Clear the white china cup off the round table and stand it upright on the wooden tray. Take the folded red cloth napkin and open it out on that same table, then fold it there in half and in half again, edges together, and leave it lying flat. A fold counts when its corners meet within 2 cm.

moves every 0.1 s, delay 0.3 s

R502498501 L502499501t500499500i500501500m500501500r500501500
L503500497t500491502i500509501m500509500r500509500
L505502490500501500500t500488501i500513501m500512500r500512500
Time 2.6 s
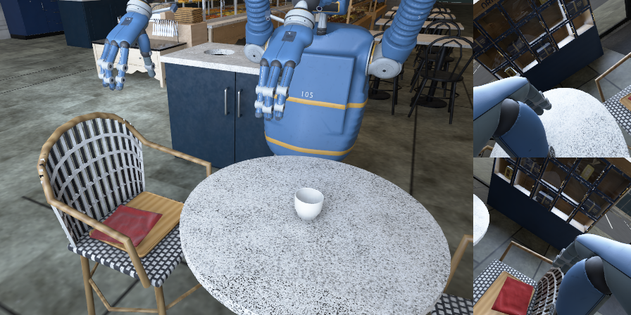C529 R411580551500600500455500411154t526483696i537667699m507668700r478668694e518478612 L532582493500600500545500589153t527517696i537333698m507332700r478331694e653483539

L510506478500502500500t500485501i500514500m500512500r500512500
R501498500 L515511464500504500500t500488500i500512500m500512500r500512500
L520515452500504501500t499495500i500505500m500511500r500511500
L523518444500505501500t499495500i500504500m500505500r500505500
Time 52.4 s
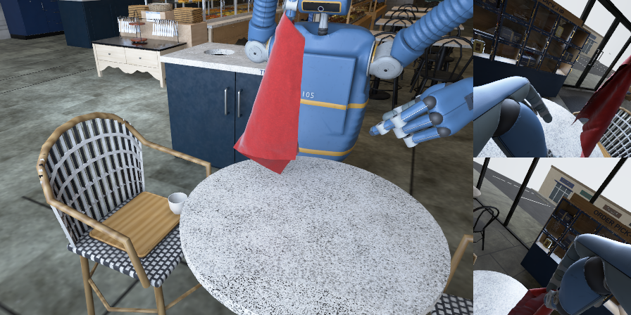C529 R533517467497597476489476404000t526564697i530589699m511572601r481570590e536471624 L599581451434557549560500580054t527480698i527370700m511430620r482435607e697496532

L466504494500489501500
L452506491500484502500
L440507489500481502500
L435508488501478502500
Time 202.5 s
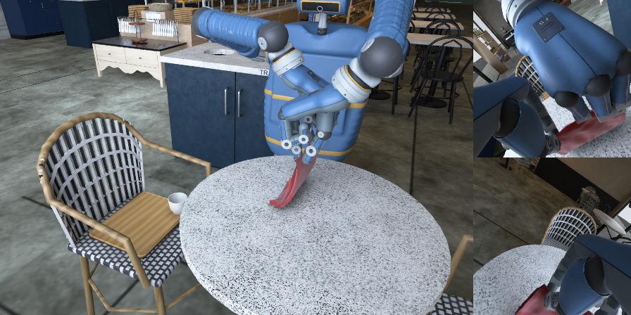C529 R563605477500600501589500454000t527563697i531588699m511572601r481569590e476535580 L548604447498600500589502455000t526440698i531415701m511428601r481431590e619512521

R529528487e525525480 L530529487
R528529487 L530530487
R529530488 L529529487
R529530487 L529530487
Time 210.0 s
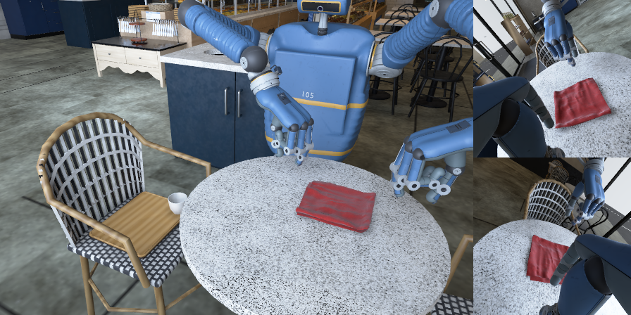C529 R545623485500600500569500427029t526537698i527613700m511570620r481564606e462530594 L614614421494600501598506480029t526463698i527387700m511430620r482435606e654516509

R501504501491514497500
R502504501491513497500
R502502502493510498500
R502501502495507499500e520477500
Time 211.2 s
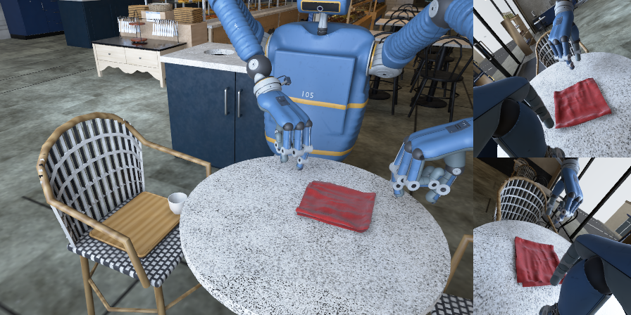C529 R548627483505599484549484414029t526537698i527613700m511570620r481564606e482502598 L614614421495600501598506480029t526463698i527387700m511430620r482435606e654516509

R497499499496507501500
R499500501496507500500 L499498502
R501501501496507500500
R502503502495508500500
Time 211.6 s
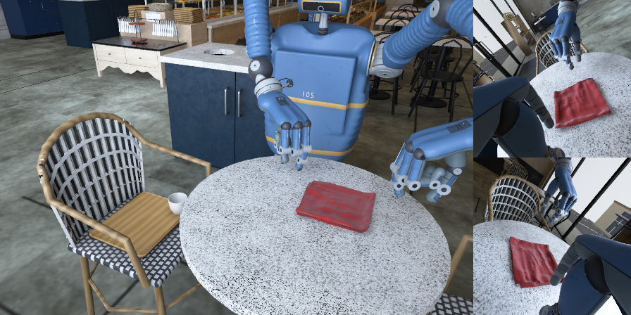C529 R547627483505598480543480412029t526537698i527613700m511570620r481564606e517488598 L614614421494600501598506480029t526463698i527387700m511430620r482435606e654516509

R503504501493511499500e555511493
R503506501491514498500e546512492
R503507500490516497500e529511491
R502508501490517498500e512510490
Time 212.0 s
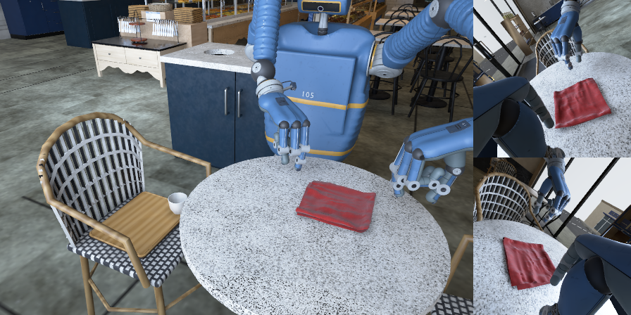C529 R547627483504597474536475410029t526537698i527613700m511570620r481564606e535488597 L614614421494600501598506480029t526463698i527387700m511430620r482435606e654516509

R503509501489518497500e501511487
R504510502488519497500e496514484
R505510502488519497500e493518480
R504510502488519497500e491521477
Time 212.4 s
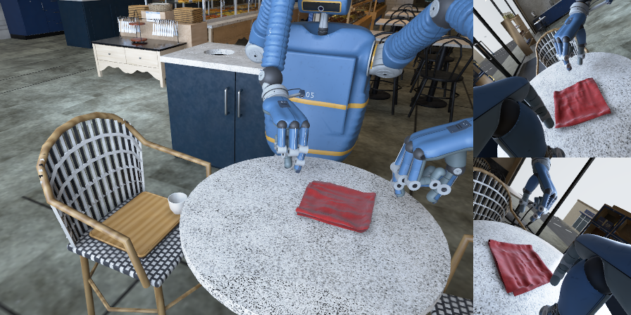C529 R548629482502593463519464409029t526537698i527613700m511570620r481564606e547490596 L614614421494600501598506480029t526463698i527387700m511430620r482435606e654516509

R504510502490518497500e490522477
R503508502492514497500e491521479
R502506502495510498500e492517483
R501502501497505499500
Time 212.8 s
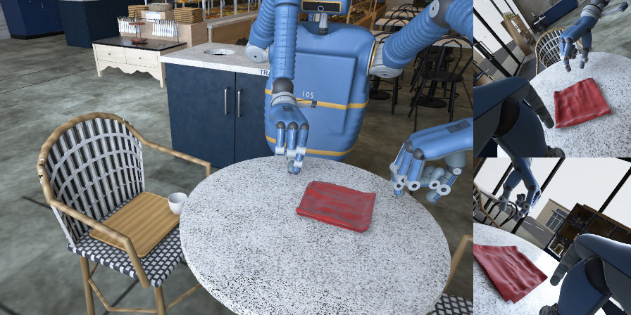C529 R549632481496587451498451413029t526537698i527613700m511570620r481564606e547493592 L614614421494600501598506480029t526463698i527387700m511430620r482435606e654516509

hold
hold
R501499501
hold
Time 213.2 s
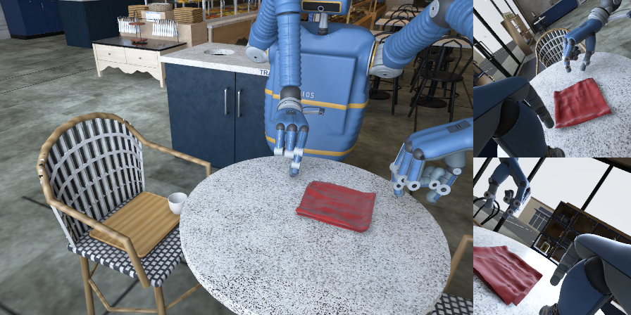C529 R549634481491584446487445417029t526537698i527613700m511570620r481564606e545498588 L614614421494600501598506480029t526463698i527387700m511430620r482435606e654515509

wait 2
R501497501502502499500t500504500i500497500e496502498
R503496500503504498500t500512500i501489500e494499500
R507493498507508497500t500512500i501489500e493495504
R510492497510511495500t500501500i500499500e495493506
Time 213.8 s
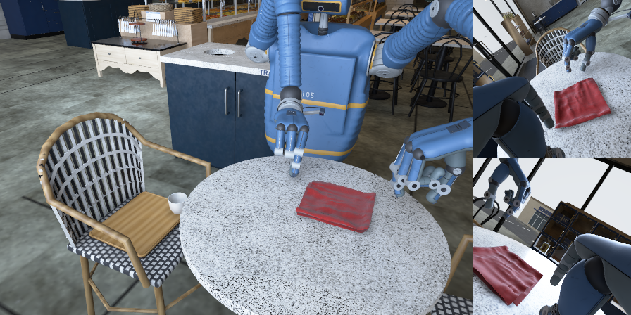C529 R550634481492584446487445417029t526537698i527613700m511570620r481564606e545498587 L614614421494600501598506480029t526463698i527387700m511430620r482435606e654515509

R513490497512514494500t500503499i500496499m500500497r500500498e499492508
R514489496514516493500t500499500i500499500m500501500r500500501e504493507
R516490496515516493500t500502500i500496500m500500499r500500499e505497504
R517492496515516492500t501504499i501495499m500500496r500501496e500502498
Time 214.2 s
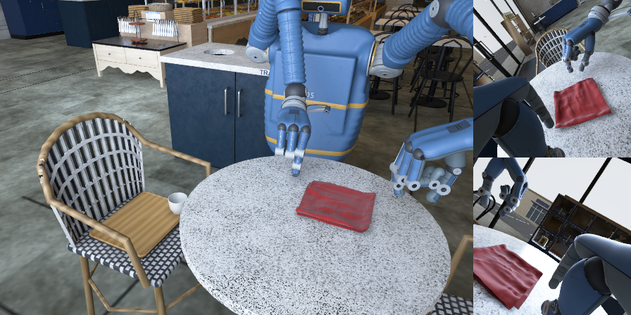C529 R551634480490587452480451415014t526547698i528604700m511570620r481564606e543496589 L614614421494600501598506480029t526463698i527387700m511430620r482435606e654516509

R517496496514516492500t500502500i500498500m500500501r500500501e491509490
R516499496514516492500m500500502r500500502e479517481
R514503497515516492500t500502500i500498500m499500500r501500500e470525473
R513506497515516492500t500499500i500501500m500500501r500500501e464533467
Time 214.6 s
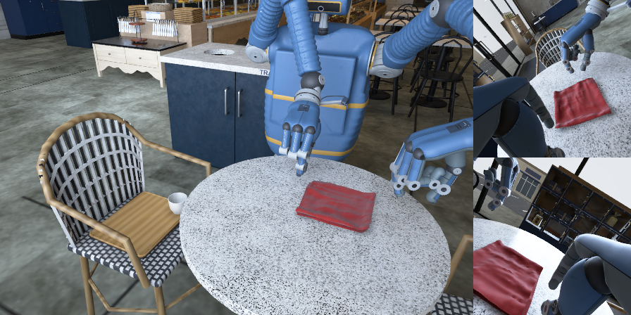C529 R556632479490594468461467414011t527548697i529600699m511570617r481565604e544493592 L614614421494600501598506480029t526463698i527387700m511430620r482435606e654516509

R511508498514515493500t500502500i500497500m500500499r500500499e464539465
R509509499513514493500t500500501i500501501m500500502r500500502e466542466
R507509500510510495500t500501500i500499500m500500501r499500500e473538472
R505510500506507496500i500501500r500500501e480533477
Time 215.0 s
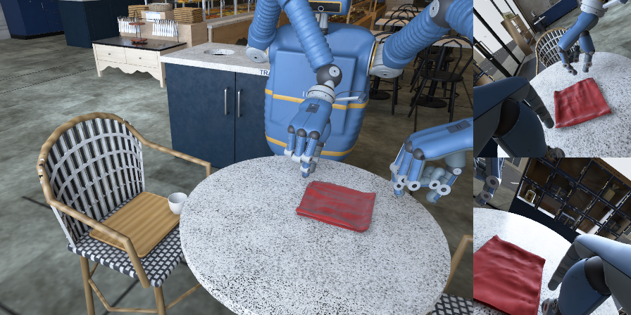C529 R561632478494599485443485419009t527550697i529599699m510570618r482565605e537498586 L614614421494600501598506480029t526463698i527387700m511430620r482435606e654515509

R503511501503503498500e485527482
R501512501e489523485
R500509502e492518489
Re496513492
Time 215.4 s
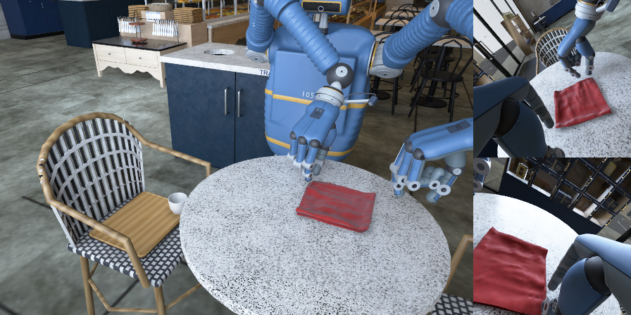C529 R564636478499600499432498427008t527550698i529599700m511570619r481565606e528509578 L614614421494600501598506480029t526463698i527387700m511430620r482435606e654515509

hold
hold
hold
R500499502500503500500e500510494
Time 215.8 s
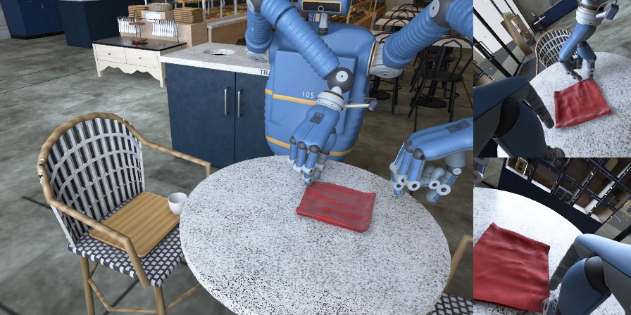C529 R564639478499600500431499427008t527550697i529599700m511570619r482565606e525513575 L614614421494600501598506480029t526463698i527387700m511430620r482435606e654515509

R500501503500505500500e499514492
R500503504500506500500e497517490
R499504504500506500500e496518490
R499506503e497517490
R499506502
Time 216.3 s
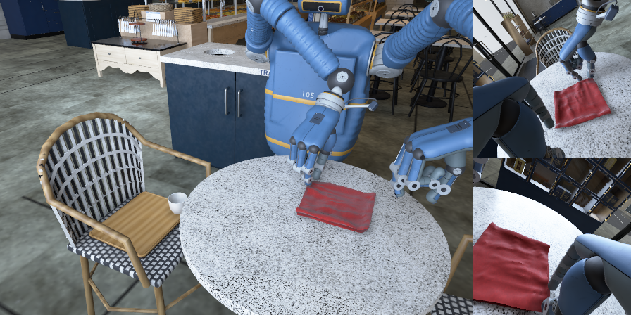C529 R564639479499600500430499429008t527550697i529599700m511570619r482565606e524514575 L614614421494600501598506480029t526463698i527387700m511430620r482435606e654515509

R500505502
hold
Rt499499500i499501500
Rt499499501i499502500
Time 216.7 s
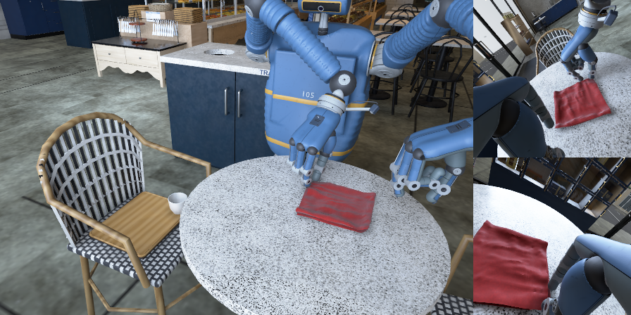C529 R564641479499600500426499433008t527550697i529599700m511570619r482565606e523517573 L614614421494600501598506480029t526463698i527387700m511430620r482435606e654515509

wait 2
R501502503t500504500i500497500
R502502504
R502502505i500496500
R502503505i500499500
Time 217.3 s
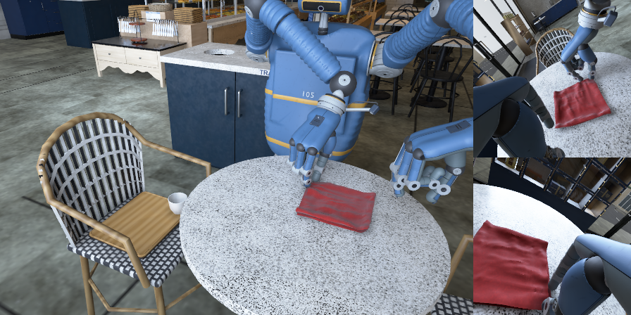C529 R564641479500600500426499433008t526551698i529599700m511570619r482565606e523517573 L614614421494600501598506480029t526463698i527387700m511430620r482435606e654515509

R502502504t501504499i501496499m500500497r500500497
Rt501507498i501493498m500499495r500500495
Rm500499495r500500495
Rt500505499m500500495r500500495
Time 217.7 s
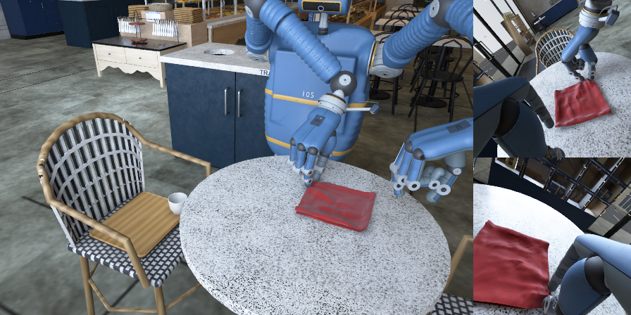C529 R565641480499600499426499433002t527555698i529596700m511570619r482565606e523517573 L614614421494600501598506480029t526463698i527387700m511430620r482435606e654515509

Rm500500495r500500495
Rm500500495r500501495
Rm500500495r500501496
Rt500499500i500501500m500500495r500501496
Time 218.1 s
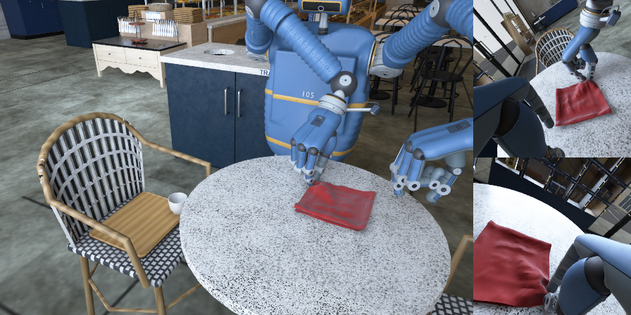C529 R565642480499600500426499433000t527562696i530590698m511570613r482565599e524517573 L614614421494600501598506480029t526463698i527387700m511430620r482435606e654515509

R500496502t500498501i500502501m500500495r500501496
R499490502m500501497r500502498
R497481503
R494474504499499500500m500501501r500500502
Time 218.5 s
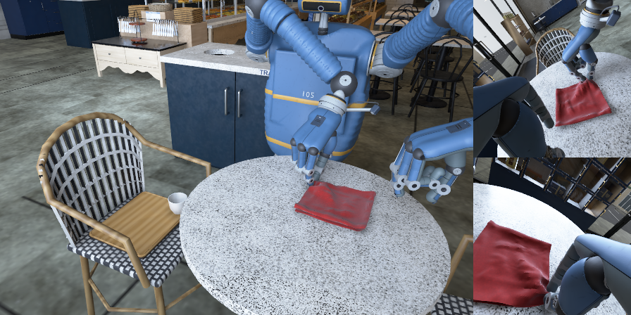C529 R565642480499600500426499433000t527562696i530590698m511570606r482566594e524517573 L614614421494600501598506480029t526463698i527387700m511430620r482435606e654515509

R488472504499495500500t499494501i499504501m500501510r500499511
R482476504499489500500m500499510
R477482504499483501500m500500506r500499509
R475487503498479501500m500500504r500498505
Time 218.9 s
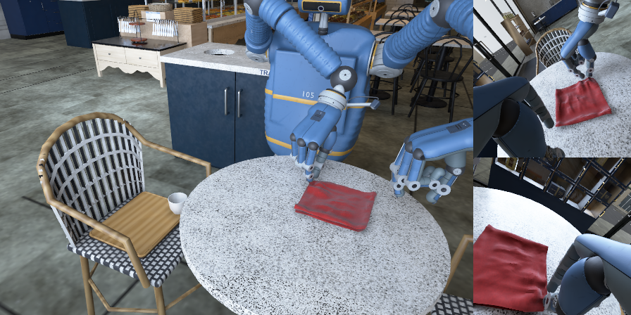C529 R564637481499600499426499432000t527560697i530592699m511571605r482567594e523515574 L614614421494600501598506480029t526463698i527387700m511430620r482435606e654515509

R474491504498476501500m500500504
R473493504498476501500
R474494504498477501500m499500503
R476494503498478501500m499500503
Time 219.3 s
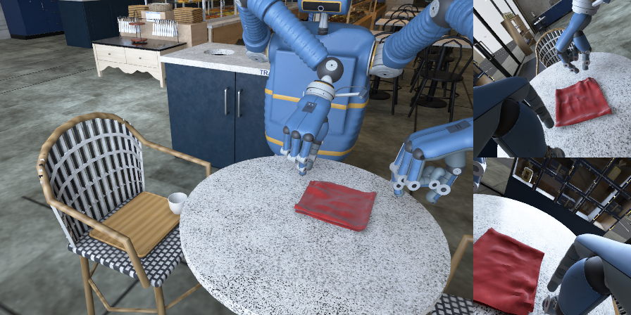C529 R557631481498600497440497420003t526555698i529595700m511571615r482565606e513509579 L614614421494600501598506480029t526463698i527387700m511430620r482435606e654515509

R481495503498482501500m500500502
R485496503498487500500
R491497503499493500500
hold
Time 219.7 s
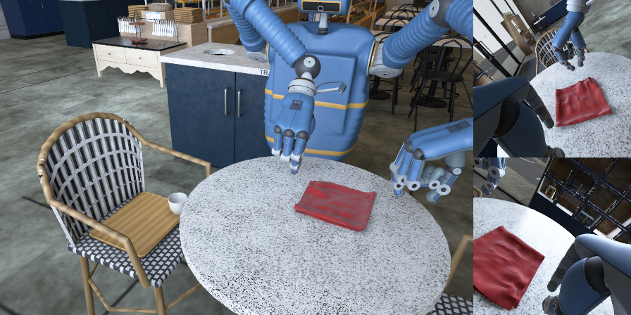C529 R549630482498600495463494407003t526555698i529595700m510570619r482564606e499507586 L614614421494600501598506480029t526463698i527387700m511430620r482435606e654515509

hold
R499498501
hold
hold
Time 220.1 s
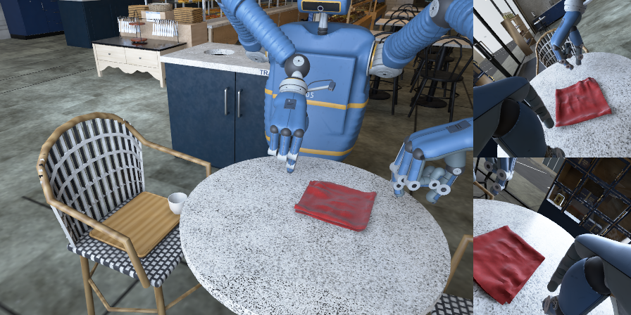C529 R547629482498600493471493404003t526555698i529595700m511570620r482564606e492506589 L614614421494600501598506480029t526463698i527387700m511430620r482435606e654515509

hold
R496491504499499500500t500495500i499505500 L502492503500498500500t500504500i499496500
R492483509499498500500t500487500i498513500 L505486505500495501500t500512500i499488500
R485468516499497500500t500479500i497520500 L509477509500491502500t500520500i499480500
R479457524499496500500t500478500i498519500 L513470514500488502500t500518500i500483500
R471451531498495500500i499515500 L519467519499485502500
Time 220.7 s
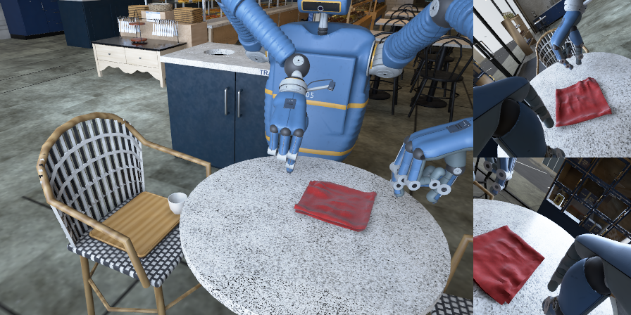C529 R546629482498600493471493404007t526552698i529598700m511570620r482564606e492506589 L614614421494600501598506481032t526465698i527385700m511430620r482435606e654515509

R464451538498495500500 L524467524499483502500e520461531
R458456543498495500500 L529469529500481503500e524459536
R453461546499495500500 L532472532500480503500e525460539
R452465547499494500500 L534474534500481503500e523462541
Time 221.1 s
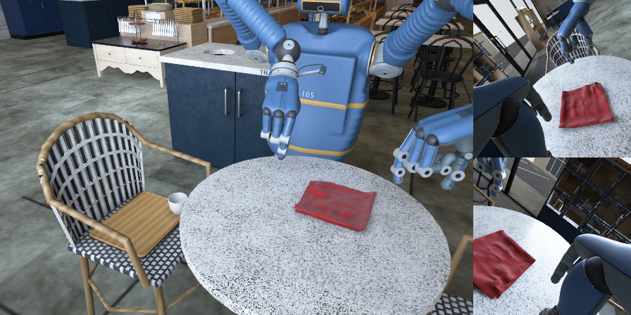C529 R539616489498600491476490403042t526528698i527621700m511570620r482564606e485499599 L619606425492600500599508494061t526485698i526366700m511430620r482435606e658505515

R451467548499494501500 L534476534500481503500e520466541
R452469547500495501500 L533478533501483502500e517470539
R455471545500495501500 L530481530501484502500
R463476537500496501500 L525485525501487501500
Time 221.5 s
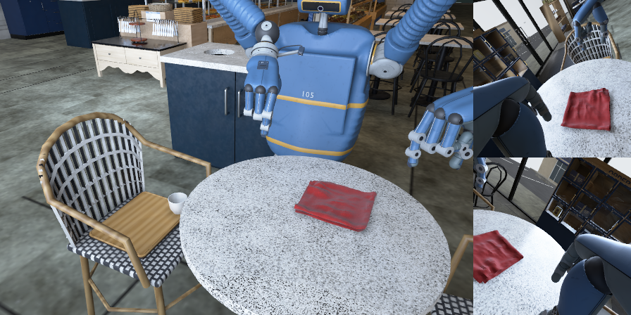C529 R525603503499599487482487402044t526527698i527623700m511570620r482564606e470494620 L628597434488599497598512516062t526486698i526365700m511430620r482435606e666490530

R472482528 L518489519501491500500
R482490516 L511492512501495500500
R491495508
hold
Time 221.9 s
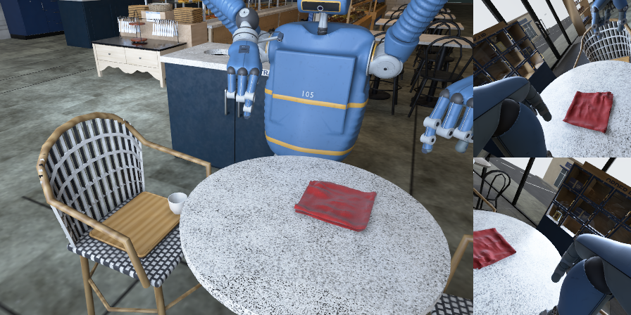C529 R512595516499599485488485402044t526527698i527623700m511570620r482564606e457495642 L638592443486599494593515533062t526486698i526365700m511430620r482435606e673480544

R499498502501500500500
L500498502500500499500
R499498502
hold
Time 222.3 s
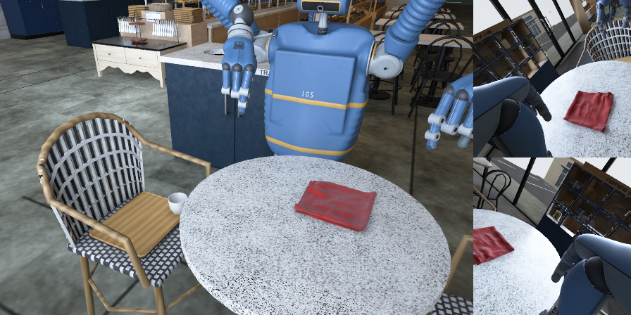C529 R509593519499599486488486402044t526527698i527623700m511570620r482564606e454495648 L640591445486599495592515536062t526486698i526365700m511430620r482435606e674478548

hold
hold
hold
R500499501
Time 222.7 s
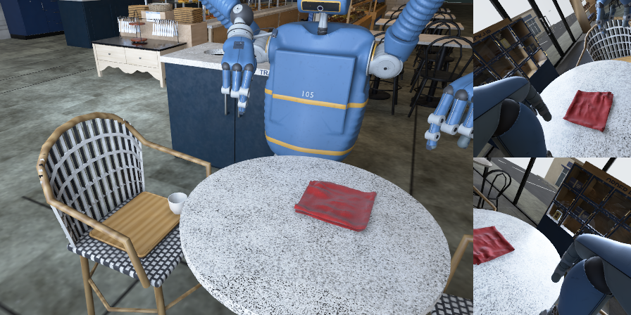C529 R509593519499599486488486402044t526527698i527623700m511570620r482564606e454495648 L640591445487599495592514536062t526486698i526365700m511430620r482435606e673477548

hold
hold
hold
hold
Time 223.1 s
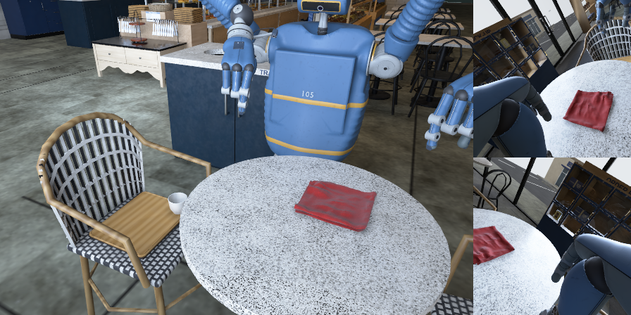C529 R509593519499599486488486402044t526527698i527623700m511570620r482564606e454495648 L640591445487599495592514536062t526486698i526365700m511430620r482435606e673477548

hold
hold
hold
hold
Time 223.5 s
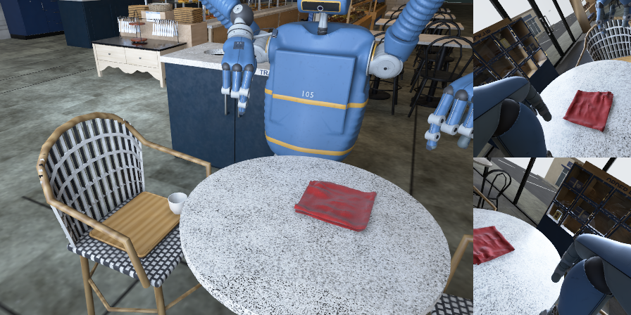C529 R509593519499599486488486402044t526527698i527623700m511570620r482564606e454495648 L640591445487599495592514536062t526486698i526365700m511430620r482435606e673477548

done
